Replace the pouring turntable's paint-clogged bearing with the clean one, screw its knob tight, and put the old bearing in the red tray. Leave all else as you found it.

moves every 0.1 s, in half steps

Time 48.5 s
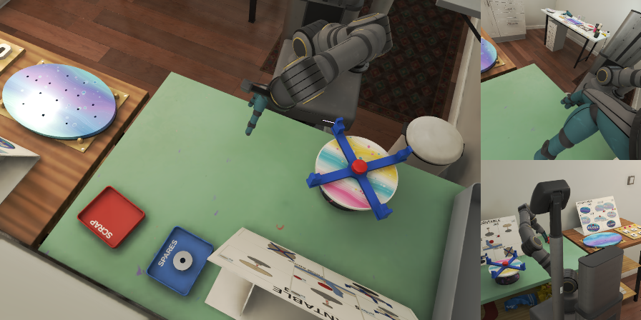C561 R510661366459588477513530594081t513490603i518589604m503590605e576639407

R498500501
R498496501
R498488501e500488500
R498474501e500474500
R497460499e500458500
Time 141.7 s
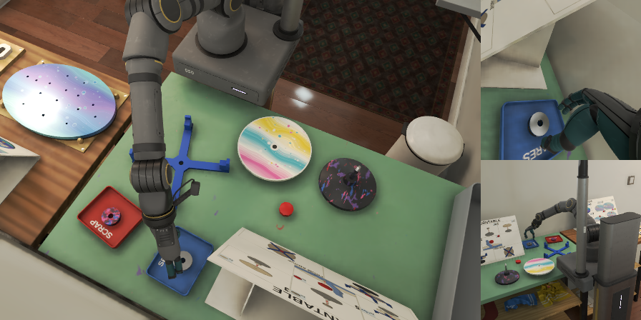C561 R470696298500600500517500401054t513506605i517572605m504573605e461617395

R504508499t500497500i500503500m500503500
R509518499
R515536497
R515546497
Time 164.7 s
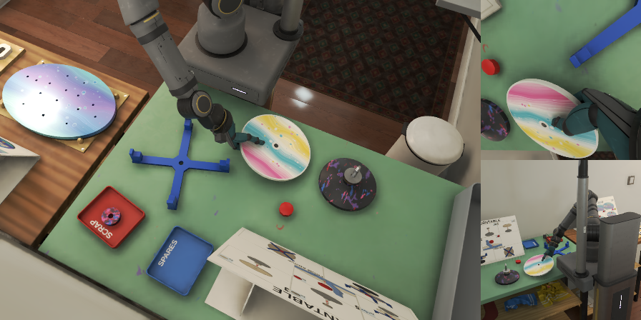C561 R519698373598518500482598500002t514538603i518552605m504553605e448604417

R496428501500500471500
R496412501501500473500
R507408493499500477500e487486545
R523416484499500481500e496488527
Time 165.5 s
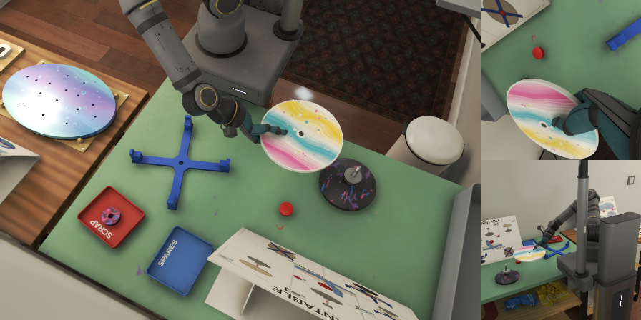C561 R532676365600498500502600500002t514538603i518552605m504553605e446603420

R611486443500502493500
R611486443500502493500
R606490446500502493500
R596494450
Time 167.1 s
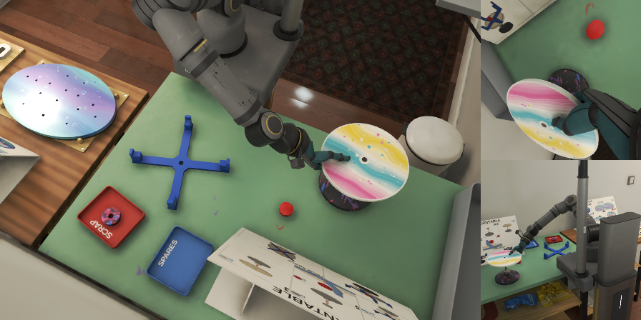C561 R565675348600494499506600500002t514538603i518552605m504553605e466611396

R499510503498500501500
R498512501499500498500
R496516501500500493500
R496516501500500493500
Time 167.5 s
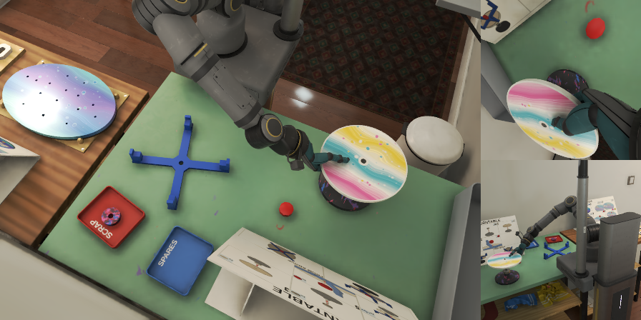C561 R565678348600493499507600500002t514538603i518552605m504553605e465613395

R496516501499500491500e480538492
R494516502499500491500
R494514502
R496512501501500494500
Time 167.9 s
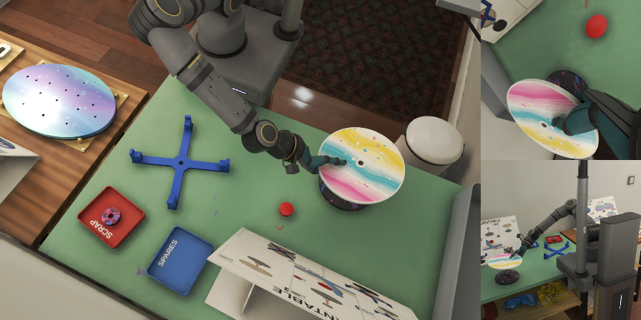C561 R564681349599489500511599499002t514538603i518552605m504553605e462619394

hold
R500504500
R501502502
R503502501
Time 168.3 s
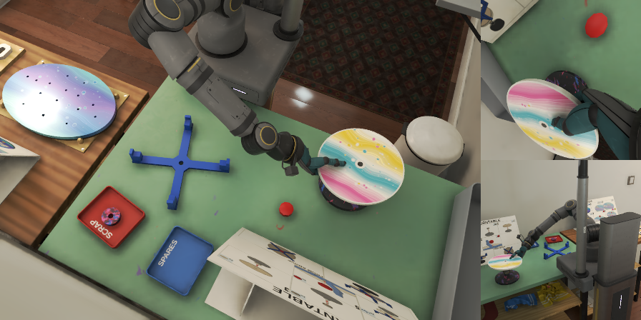C561 R564682349599488499512599500002t514538603i518552605m504553605e462620393

hold
R502500499
R500500500499500503500
R498498501499500506500
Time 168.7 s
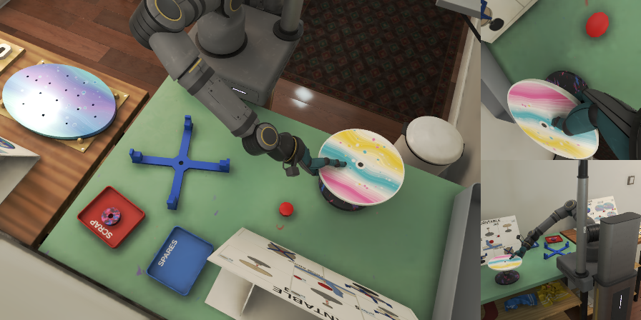C561 R565682348599488499512599500002t514538603i518552605m504553605e463621393

R498498501499500506500
hold
hold
R498496501500500500500t505532478m500487494
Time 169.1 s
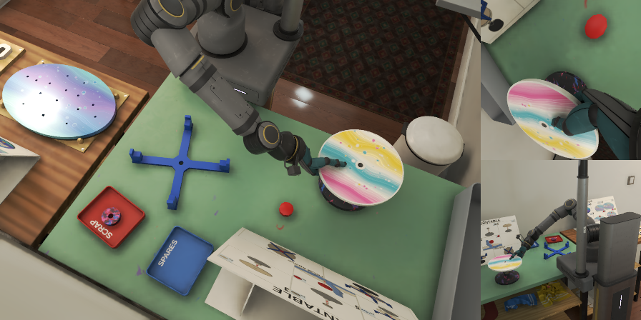C561 R565683348600491499509600499002t514538603i518552605m504553605e464619393

R498496501
hold
hold
R500500500499500503500
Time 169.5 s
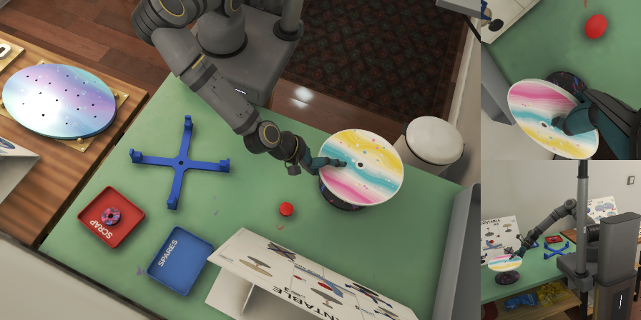C561 R565683349600492499508600499002t514538603i518552605m504553604e464618393

R500502500499500506500
R500510500
R498518501
R498524501
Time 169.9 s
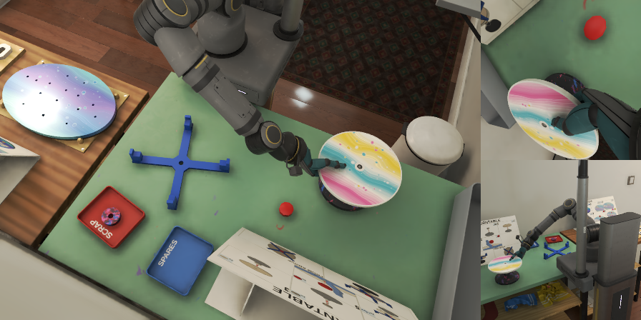C561 R565685348600495499505600499002t514538603i518552605m504553604e465618393

R498526501
R498522501
R498518501
R498512501
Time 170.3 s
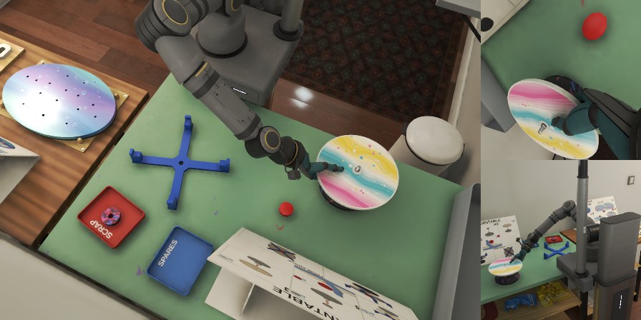C561 R565689348600495500505600499002t514538603i518552605m504553604e465621392

R498508501
hold
hold
hold
R497498499500500500500t502518491i499486495m500493497
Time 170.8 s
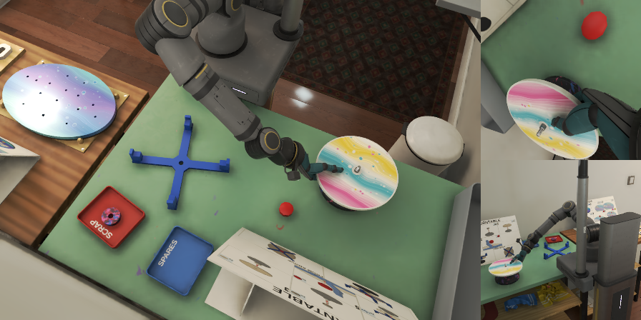C561 R565690349600495500505600499002t514538603i518552605m504553604e465622391

Rt499500500i500499500m500499500
Rt500499500i500501500m500501500
R498498501t500499500i500502500m500502500
Rt500499499i500502500m500502500
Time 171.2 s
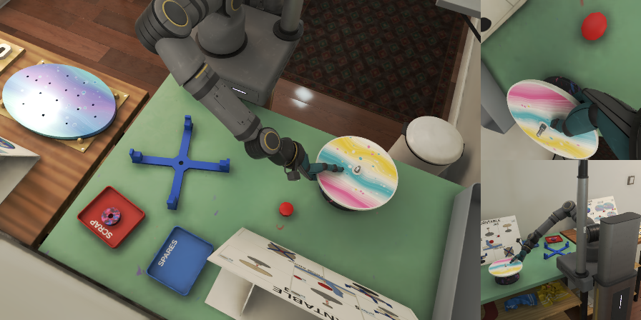C561 R565690348600495500505600499006t514535604i518554605m504554605e465622391

Rt500498499i500502500m500503500
Rt500486500i500509500m500509500
Rt499480501i500514500m500514500
Rt499477501i499518500m499518500
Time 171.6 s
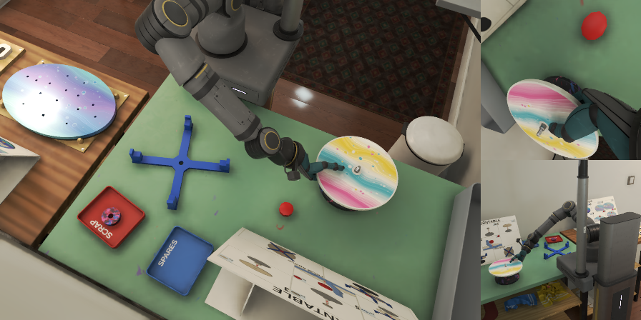C561 R565690348600495500505600499025t514525604i519562605m504562605e465622391

Rt499478501i499518500m499518501
Rt500483500i499513500m499513500
Rt500489500i500506500m500506500
Ri500500499m500500499
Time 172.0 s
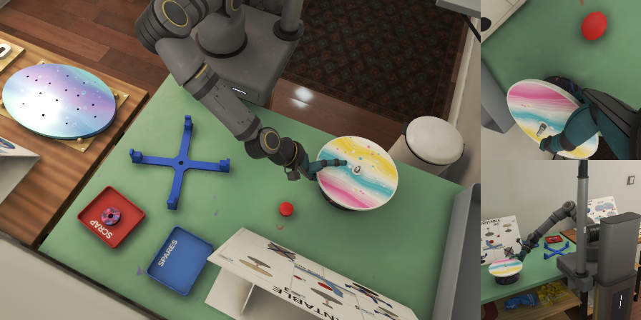C561 R565690348600495500505600499062t513504605i518579605m503579605e465622391

Ri500498500m500498500
hold
R496498501
R490498499499500503500
R483500500500500507500
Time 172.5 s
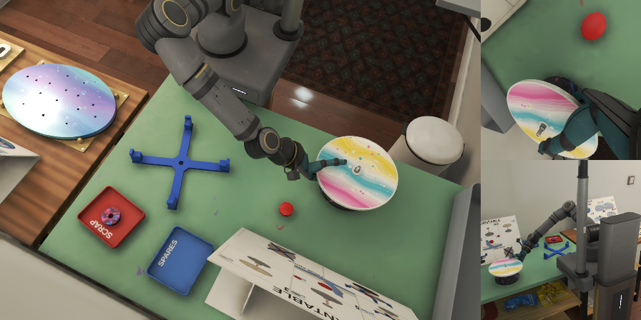C561 R565690348600495500505600499065t513501605i518578605m504578605e465621391

R468502500501500512500
R450502500503500515500
R428498500502500518500
R411490500501500519500
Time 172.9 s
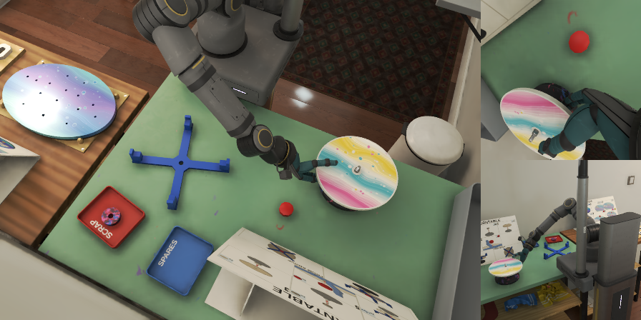C561 R557691348600503499497600500065t513501605i518578605m504578605e465616394

R402476501496498519500
R401460504491494523500
R404452507476482526500e485432561
R405454513457466526500
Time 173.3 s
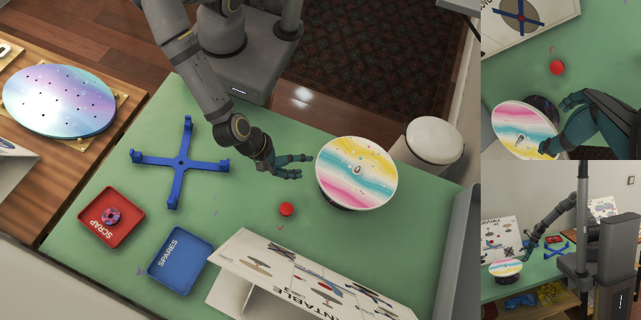C561 R540686349599516502484599494065t513501605i518578605m504578605e462604403

R402468520436448526500
R397482526420432525500
R394494528411422526500
R390500530409416530500
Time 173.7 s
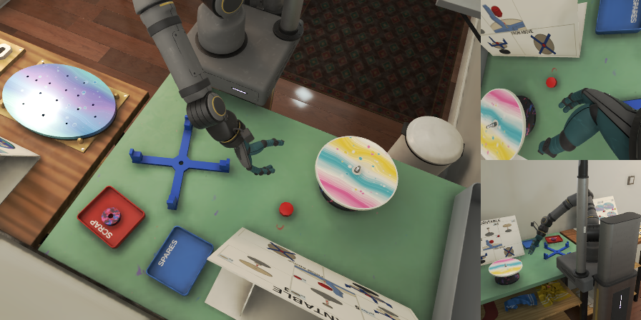C561 R525682353592534521478586454065t513501605i518578605m504578605e455599415

R385502529410414534500
R382504529413412539500
R375506526416412544500e439522585
R373506523419412547500
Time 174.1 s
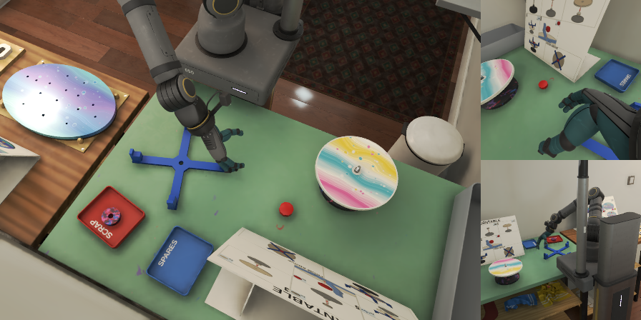C561 R502684359560572535505540409065t513501605i518578605m504578605e445600429

R369506520424414551500
R367506517426414555500
R376510513435422553500
R395518508446434548500
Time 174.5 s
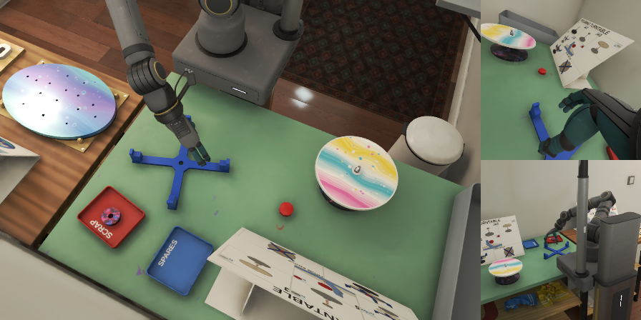C561 R478686362519597516546506411065t513501605i518578605m504578605e436606445

R424526505461454536500
R456530503478472522500
R479524502491486511500
hold
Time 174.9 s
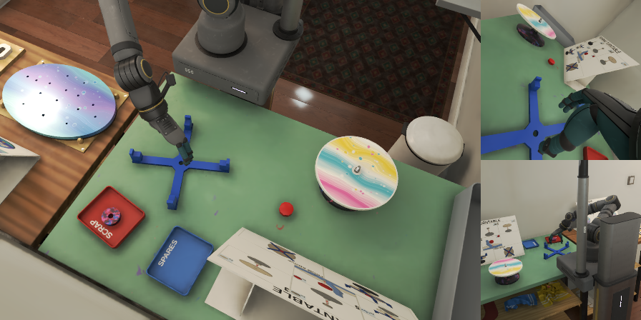C561 R467690362501600501563500422065t513501605i518578605m504578605e433612450

R497504499
hold
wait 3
R502500499
hold
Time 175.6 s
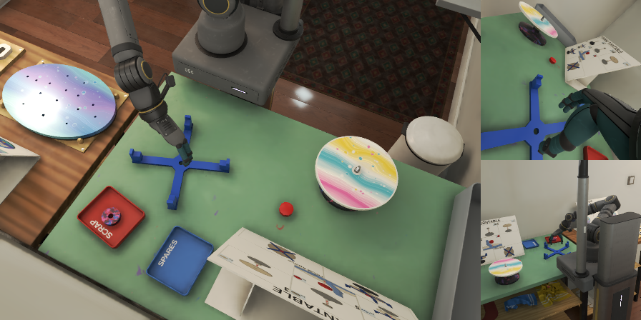C561 R467691362500600500564500423065t513501605i518578605m504578605e433612450

hold
R499500498
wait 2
R500514500t500499500i500501500m500501500
R498530501
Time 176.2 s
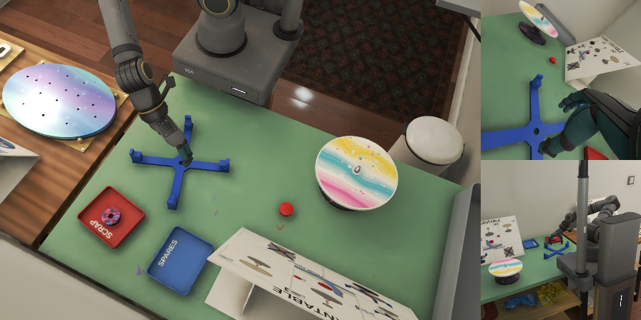C561 R467693362500600500564500423065t513500605i518578605m504578605e433612449

R498554501499498498500
R496568501
R498572501500498500500
R498562501
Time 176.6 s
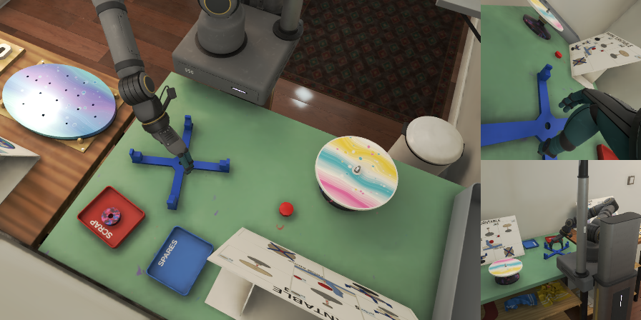C561 R466704362500600500565500424066t513500605i518579605m503579605e431617446

R500544500
R498528501
R500514500
R500506500
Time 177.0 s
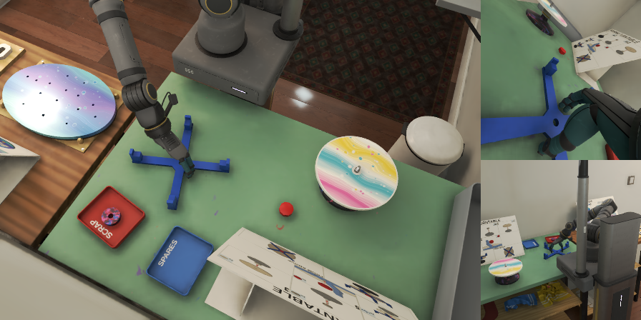C561 R466709362500600500565500424066t513500605i518579605m503579605e430619443

R500504500500500500500
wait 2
Rt500503500i500498500m500497501
Rt500505500i500496500m500494501
Ri500496500
